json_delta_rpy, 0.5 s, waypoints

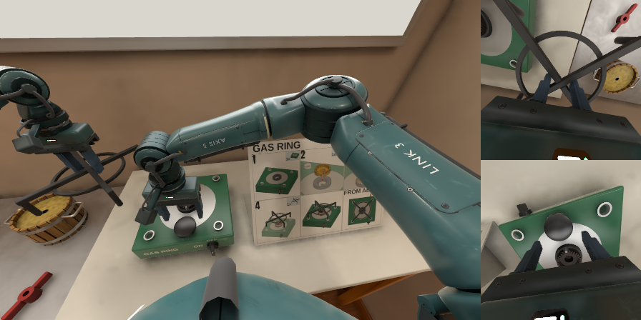R 361 124 113, 1 0 -100, 0 100 0, 78. L 461 368 205, 1 -1 -100, -6 100 -1, 37. Base. Head -5 40. Camera 114 -7 498, 76 -7 -64, -9 -100 0

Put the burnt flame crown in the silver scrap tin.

{"right": {"position": {"x": 62.0, "y": 3.7, "z": -12.7}}, "left": {"position": {"x": -0.2, "y": -0.4, "z": 2.9}, "grip": 0.01}, "head": {"pan": 0.1, "tilt": -0.2}}
